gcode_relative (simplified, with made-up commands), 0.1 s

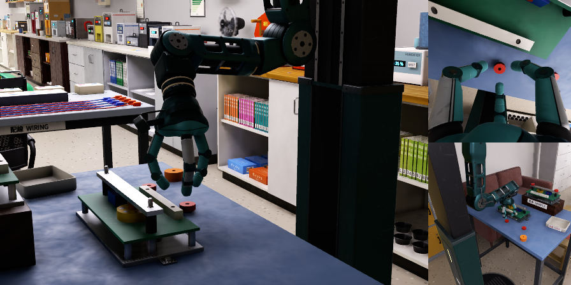R 303 84 899, 0 0 -100, -15 -99 0, 49, tips 0 -33 153, 28 16 153, -29 17 153. Base. Camera 681 1061 1202, -40 -89 -21, -91 41 -1

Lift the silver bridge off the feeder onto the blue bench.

G91 G1 X18.2 Y8.0 Z11.2 A-0.2 B0.1 C-2.9 S53.7
